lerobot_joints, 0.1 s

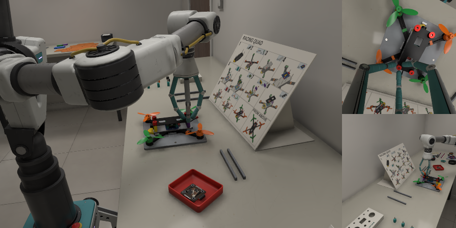R joints 105 38 -86 92 -86 97 150, 580 -109 58, 0 0 -100, 11 99 0, 20, tips 0 -16 199, 14 8 199, -15 8 199. Torso joints 213. Base. Camera 468 -860 428, 7 90 -42, 99 -11 -8
{"j1.pos": 104.9, "j2.pos": 37.8, "j3.pos": -85.8, "j4.pos": 91.6, "j5.pos": -86.4, "j6.pos": 96.8, "j7.pos": 150.5, "grip.pos": 11, "thumb_x.pos": 0.0, "thumb_y.pos": -15.6, "thumb_z.pos": 198.8, "index_x.pos": 13.8, "index_y.pos": 8.2, "index_z.pos": 199.1, "middle_x.pos": -15.0, "middle_y.pos": 8.2, "middle_z.pos": 199.4, "t1.pos": 212.9, "forward.pos": 0.0, "left.pos": 0.0, "turn_left.pos": 0.0}

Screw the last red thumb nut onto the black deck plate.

{"j1.pos": 104.6, "j2.pos": 37.7, "j3.pos": -85.4, "j4.pos": 91.6, "j5.pos": -86.8, "j6.pos": 97.2, "j7.pos": 132.4, "grip.pos": 12, "thumb_x.pos": 0.0, "thumb_y.pos": -17.3, "thumb_z.pos": 198.8, "index_x.pos": 13.8, "index_y.pos": 8.3, "index_z.pos": 199.1, "middle_x.pos": -15.3, "middle_y.pos": 8.6, "middle_z.pos": 199.3, "t1.pos": 212.9, "forward.pos": 0.0, "left.pos": 0.0, "turn_left.pos": 0.0}
